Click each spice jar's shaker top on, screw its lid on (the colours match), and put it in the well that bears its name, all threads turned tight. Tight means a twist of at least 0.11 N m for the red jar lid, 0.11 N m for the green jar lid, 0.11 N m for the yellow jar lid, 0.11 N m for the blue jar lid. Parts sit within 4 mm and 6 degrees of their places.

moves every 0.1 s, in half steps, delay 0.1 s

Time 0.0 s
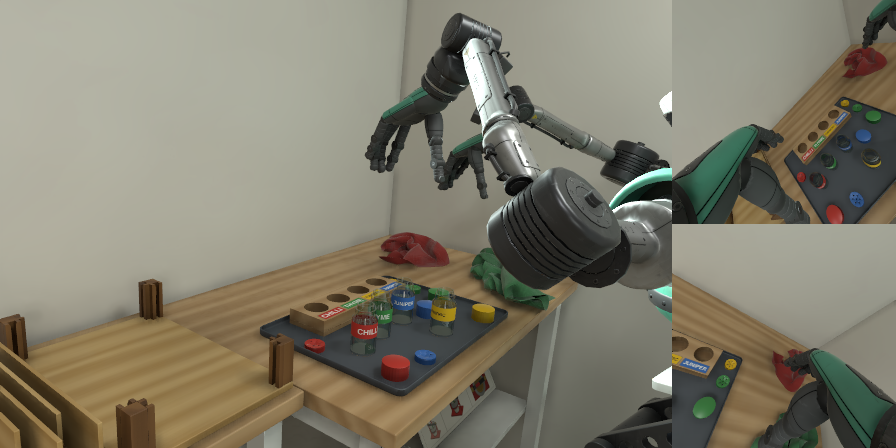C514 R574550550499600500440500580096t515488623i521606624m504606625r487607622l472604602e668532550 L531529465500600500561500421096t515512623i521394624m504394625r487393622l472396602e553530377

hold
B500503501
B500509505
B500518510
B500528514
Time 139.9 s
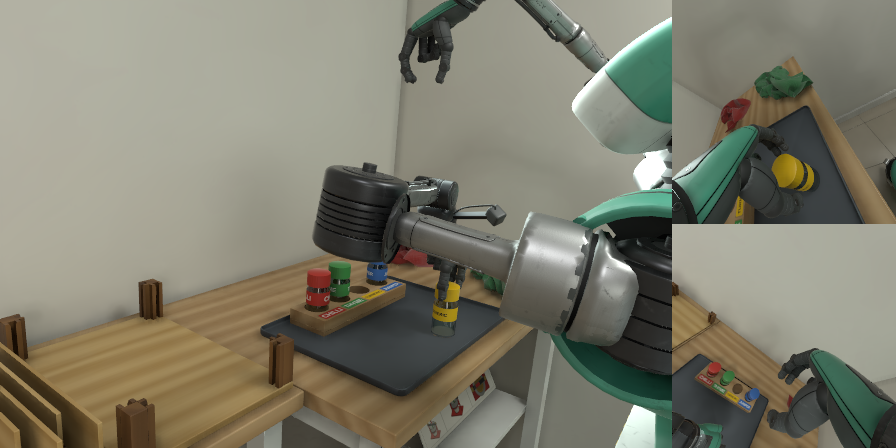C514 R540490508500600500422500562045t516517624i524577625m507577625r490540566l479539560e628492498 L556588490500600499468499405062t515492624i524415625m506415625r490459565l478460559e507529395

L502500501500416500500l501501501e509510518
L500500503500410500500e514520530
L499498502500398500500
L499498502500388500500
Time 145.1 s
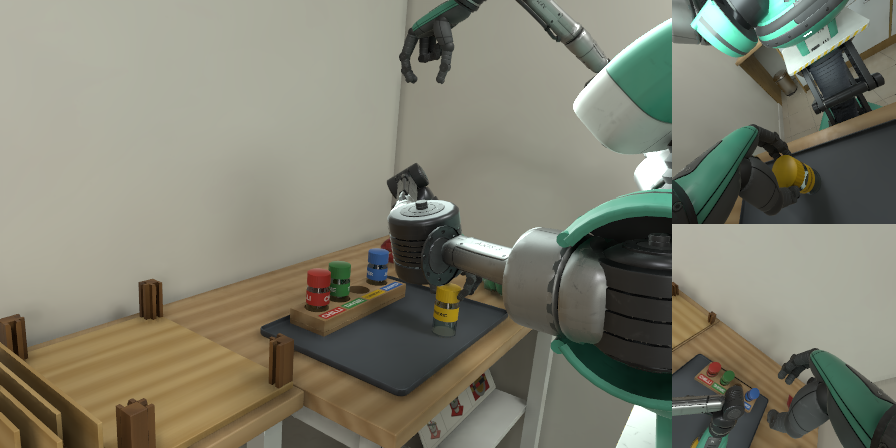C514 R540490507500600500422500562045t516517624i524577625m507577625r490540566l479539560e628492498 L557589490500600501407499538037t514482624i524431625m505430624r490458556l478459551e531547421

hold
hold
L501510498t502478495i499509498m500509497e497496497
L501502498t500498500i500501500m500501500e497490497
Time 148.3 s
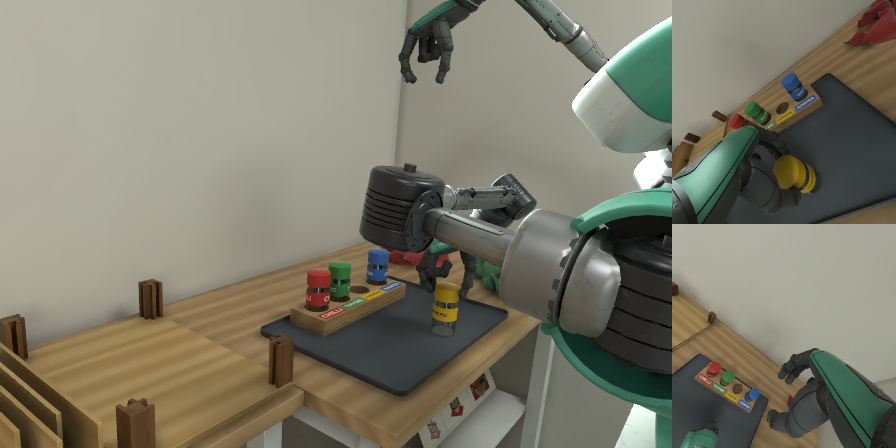C514 R540490508500600500422500562045t516517624i524577625m507577625r490540566l479539560e628492498 L555588491500600500585500447041t515483625i524427626m507427626r490460566l479460559e521534413

Lt500500499i500501500m500501500
Lt501483497i499508498m499506497r500500499l500500499
Lt503466490i498516495m499514494r500500497l500500497
Lt505455483i497523493m499520491
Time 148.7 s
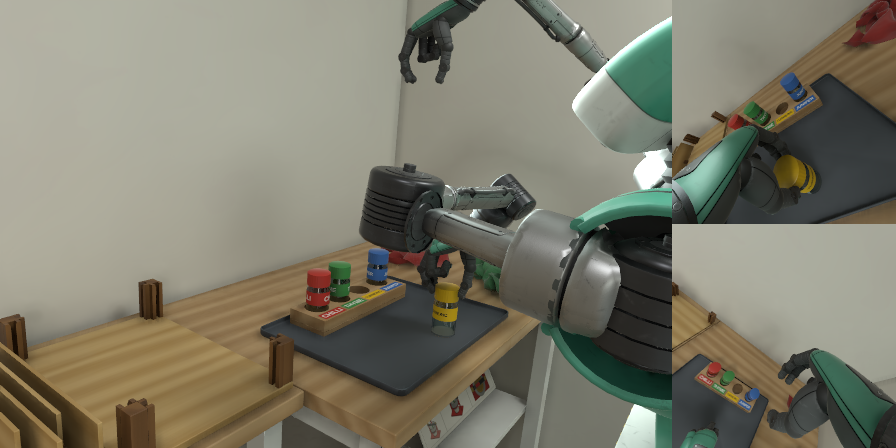C514 R540490508500600500422500562045t516517624i524577625m507577625r490540566l479539560e628492498 L555588491500600500584500446037t515481624i524429626m506429625r490460564l479460557e521534413

Lr500500497
L501500498500504500500t505455482i497525492m500522491r500500497l501499498
L501512498500516500500t505456482l501499498
L500522500500534500500r500500497l501499498
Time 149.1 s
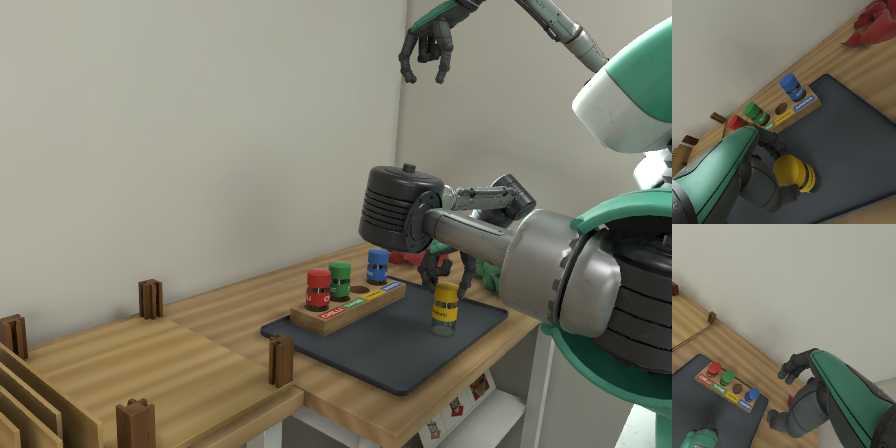C514 R540490508500600500422500562045t516517624i524577625m507577625r490540566l479539560e628492498 L555589491500600500582500442037t515481624i523429626m507429625r490460561l479460555e520535412

L501528498498564499500l500500498
L503528500497590500500r500499497l500500498
L503530500497602500500
L506530499497604500500r500499498l500499498
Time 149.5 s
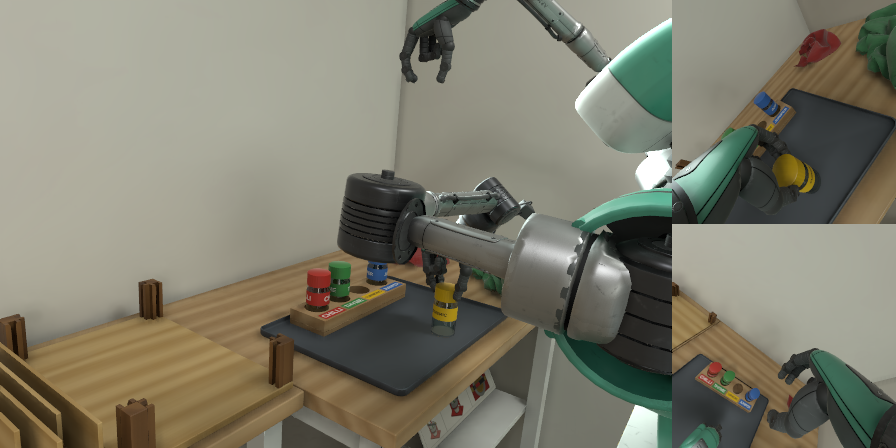C514 R540490507500600500422500562045t516517624i524577625m507577625r490540566l479539560e628492498 L556589491500600500536501407037t514481624i523429625m507429625r490459558l479459552e511537402

L505532497497606500500
L505534497497606500500
L505534497496604499500r499499499
L503534497496604499500
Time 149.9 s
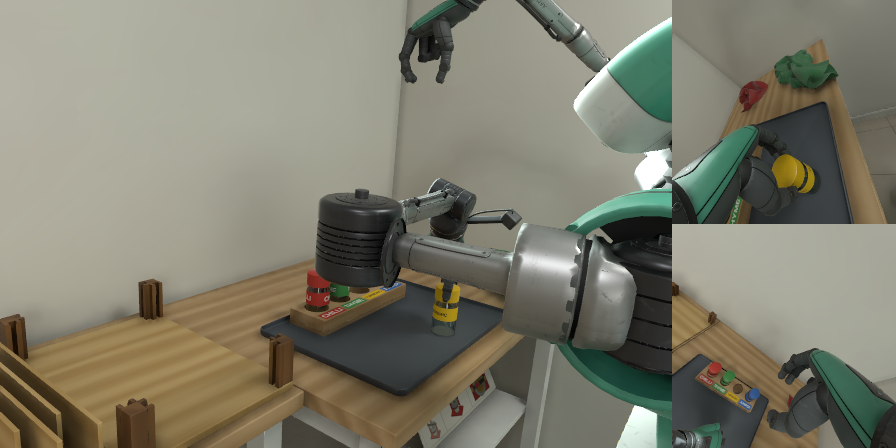C514 R540490507500600500422500562045t516517624i524577625m507577625r490540566l479539560e628492498 L556589491499600500460500408037t512481624i523430625m507430624r490459557l478458551e507542396

L503534497498604499500
L501534496498606499500
L501534496497606500500
L501534498497606500500
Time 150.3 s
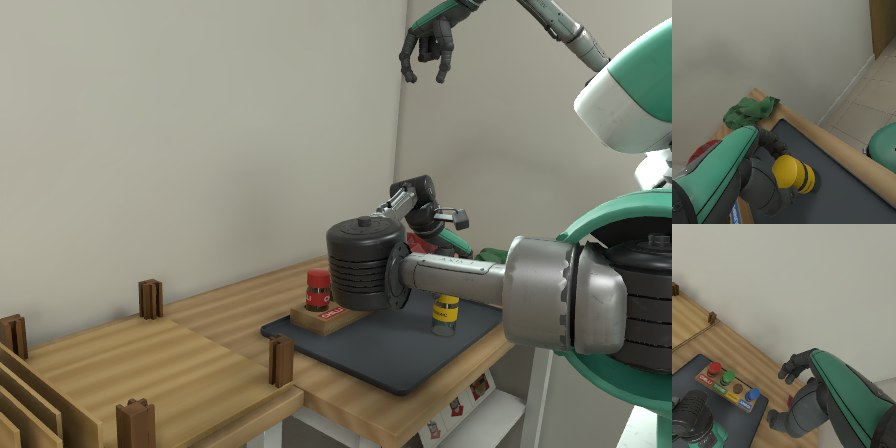C514 R540490507500600500422500562045t516517624i524577625m507577625r490540566l479539560e628492498 L557590491499600502404500471037t514482624i523430625m507430624r490458556l478458551e513550405

L500534500496606502500
L498534499496606502500
L498534499496590502500
L496534499496552502500
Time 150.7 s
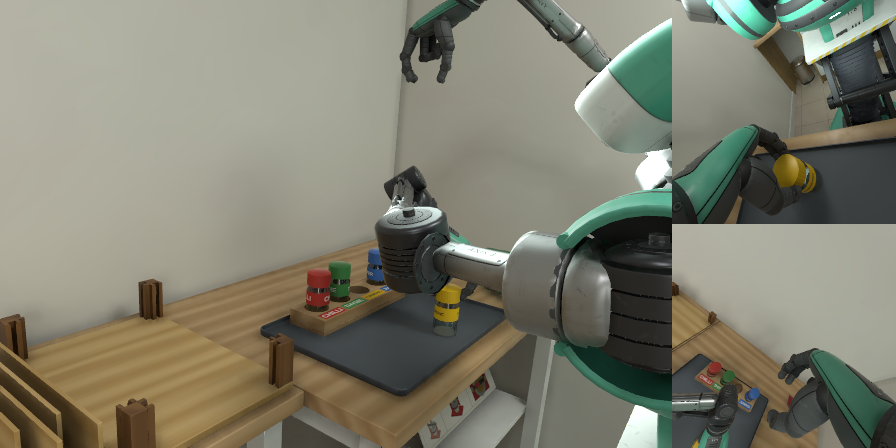C514 R540490507500600500422500562045t516517624i524577625m507577625r490540566l479539560e628492498 L558591491500600501407500537037t518483624i523430625m507432623r490458556l478458551e531548421

hold
hold
L493502499499500502500e494488498
L492478501499492502500t501457485i499521494m499517495r500499499e485466493
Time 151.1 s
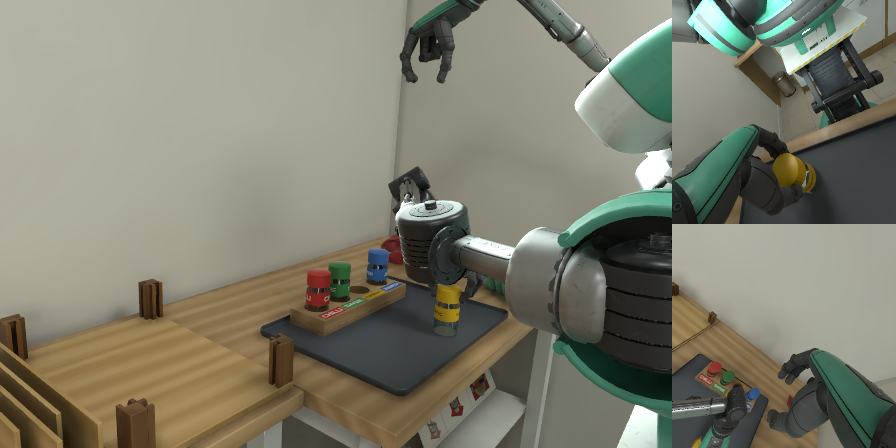C514 R540490507500600500422500562045t516517624i524577625m507577625r490540566l479539560e628492498 L558590491500600500408500539037t517483624i523430625m507432624r490458556l478458551e534546423

L480450512500460500500t502461487i499520494m499516494e463458479
L468428523500428500500t503463488i498519494m499516494e449458468
L452436536500412500500t504465489i497518495m499515494e451470465
L441452547500410500500t504466490e463476469
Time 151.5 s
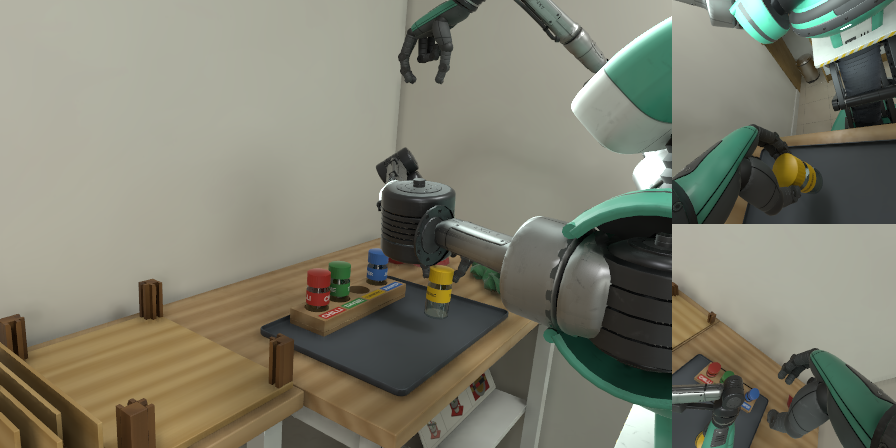C514 R540490508500600500422500562045t516517624i524577625m507577625r490540566l479539560e628492498 L551578496499600500400499495037t516482624i524430625m507431625r490457556l478458551e525538417

L433468556500408500500t504467491m499514495e470480473
L428480559500408500500i498517495e476482475
L428488559502408501500t503468491e481482482
L428492559502408501500
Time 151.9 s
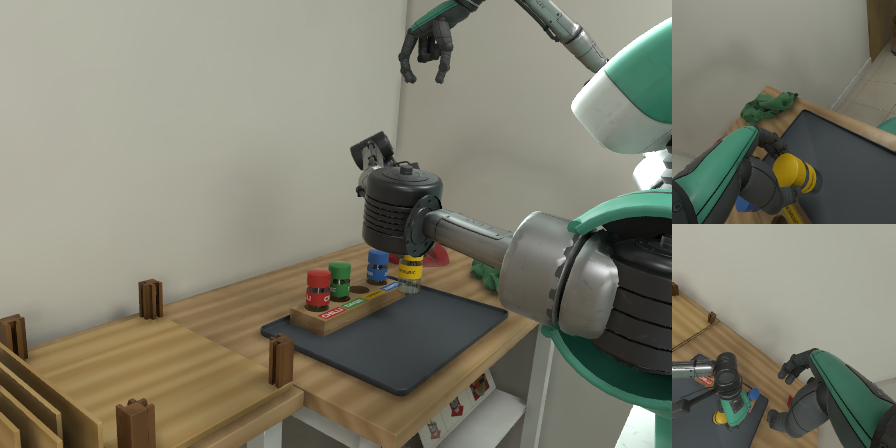C514 R540490508500600500422500562045t516517624i524577625m507577625r490540566l479539560e628492498 L536573508500600499425499433037t517483624i523429625m506432625r490457556l478458551e520534412

L428498559502408501500m500513495
L428506559502410501500
L434514555502416501500
L443518547503426503500t502469491
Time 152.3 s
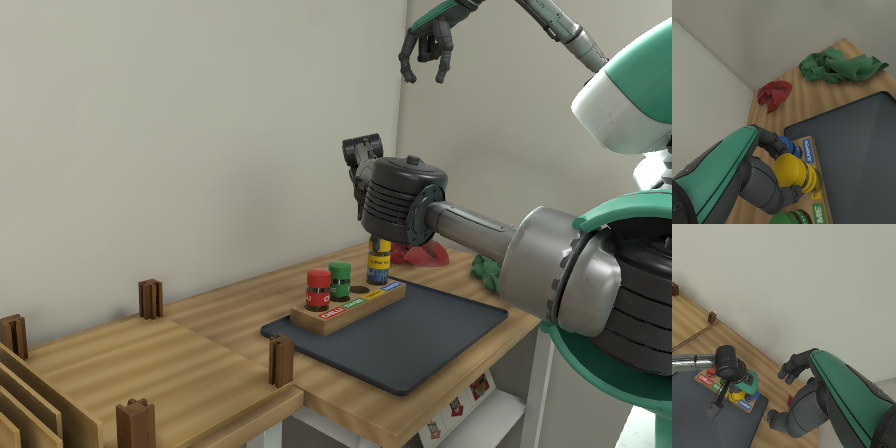C514 R540490508500600500422500562045t516517624i524577625m507577625r490540566l479539560e628492498 L520574520501600499482499402037t518483624i523429625m506432625r490457556l478458551e523532414

L460522532502444504500e520510519
L479522519500464503500
L492516509500482500500
L496506502502492501500
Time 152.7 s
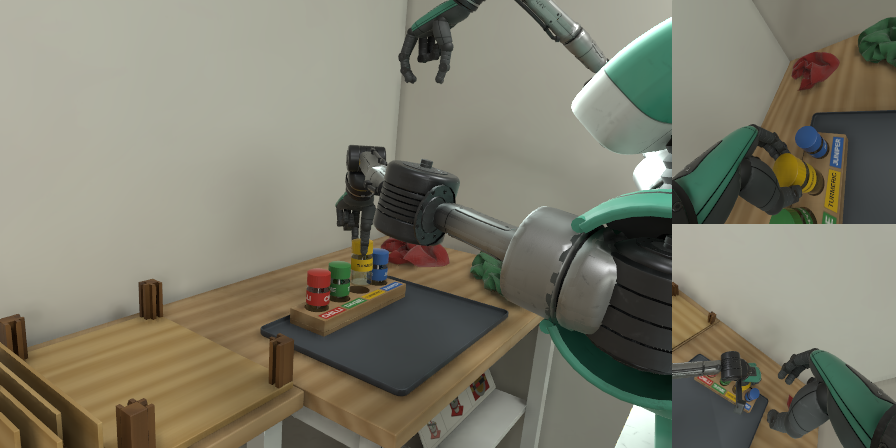C514 R540490508500600500422500562045t516517624i524577625m507577625r490540566l479539560e628492498 L514579525501600500511500401037t518483624i523429625m506432625r490457556l478458551e526533417

hold
hold
hold
L498502499
L496508499
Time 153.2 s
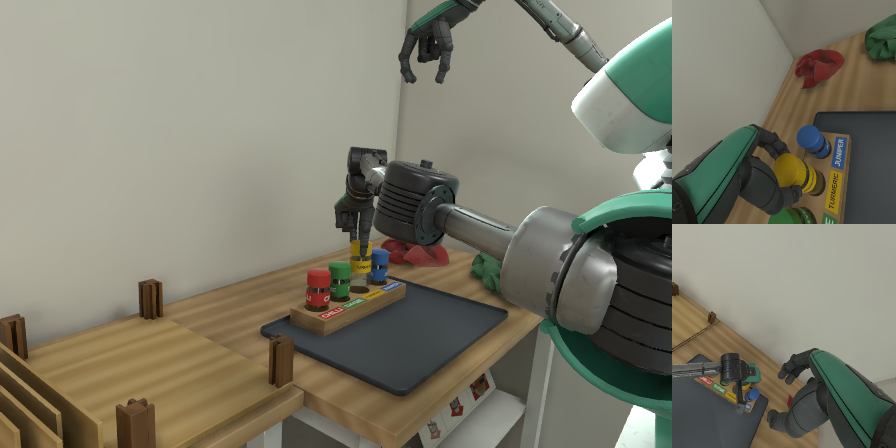C514 R540490508500600500422500562045t516517624i524577625m507577625r490540566l479539560e628492498 L514579524500600500512500401037t518483624i523429625m506432625r490457556l478458551e526533417

L498516499
L500520500
L500522500e499520502
L501524498e497524503
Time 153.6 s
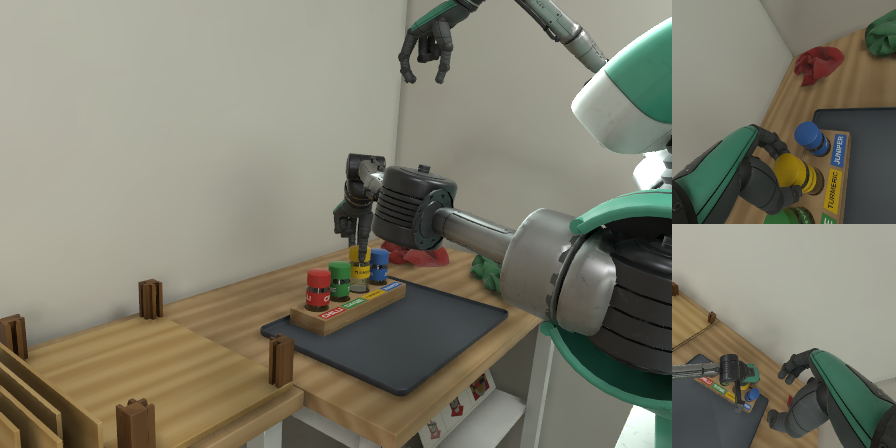C514 R540490508500600500422500562045t516517624i524577625m507577625r490540566l479539560e628492498 L514583525500600500512500401037t518483624i523429625m506432625r490457556l478458551e525536417

L501522498
L501518498
hold
hold
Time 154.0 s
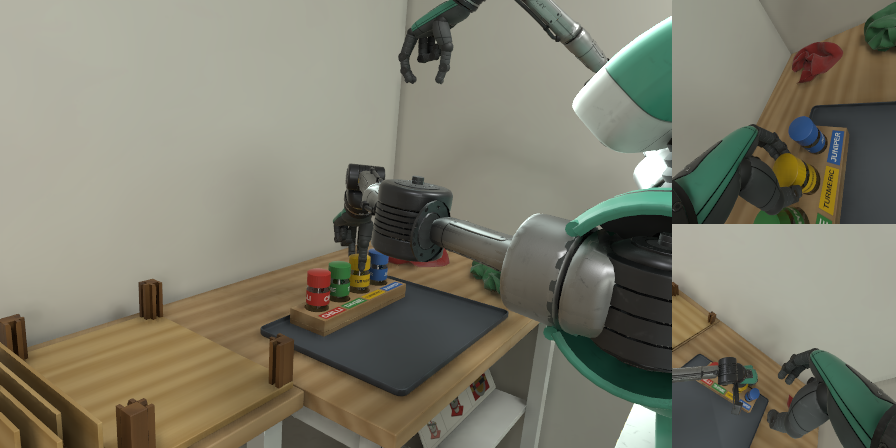C514 R540490508500600500422500562045t516517624i524577625m507577625r490540566l479539560e628492498 L514587524500600500512500401037t518483624i523429625m506432624r490457556l478458551e525539417

hold
L500502500t502476495i499513497m500510496
Lt501492499i500504499m500503499
Lt500501500i500499500m500499500
L498500499i500498500m500498500
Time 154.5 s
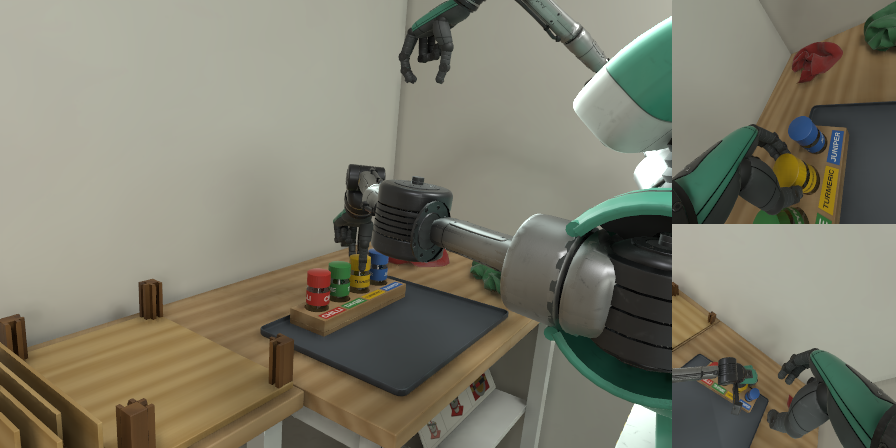C514 R540490508500600500422500562045t516517624i524577625m507577625r490540566l479539560e628492498 L514587524500600500512500401040t518485625i523429625m506431624r490457556l478458551e525539417

L500500500500502500500t500501500i500498500m500498500
L500494500t500501500i500498500m500498500
L500474500t499504499i500495500m500494500r500501501l500501501
L498450493500498500500t498507500i500490500m500488501r500503503l501502503
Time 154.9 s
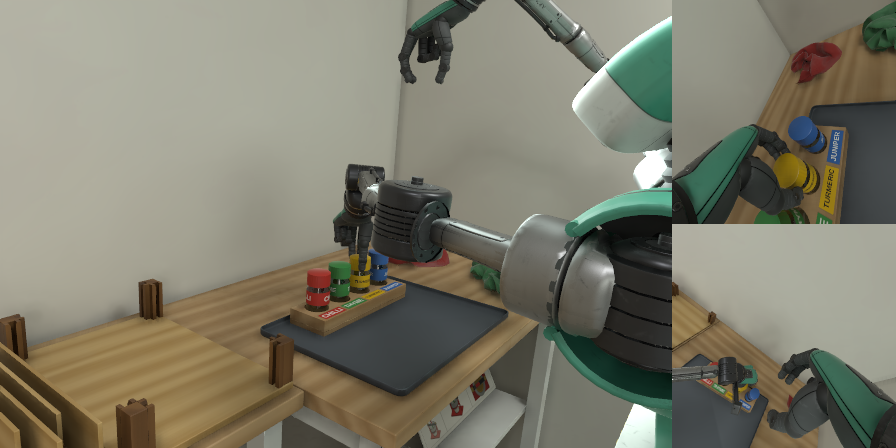C514 R540490508500600500422500562045t516517624i524577625m507577625r490540566l479539560e628492498 L514585524500600500512500401045t518487624i523425625m506428624r490458556l478459551e525538417

L492438462500492500500t498510500i500486500m500484501r500502506l500502505
L485434428499488502500t498506500r500501504
L479440403500484500500r500500503e425446409
L480446393498484499500t499500500r500500502l501500502e435448400
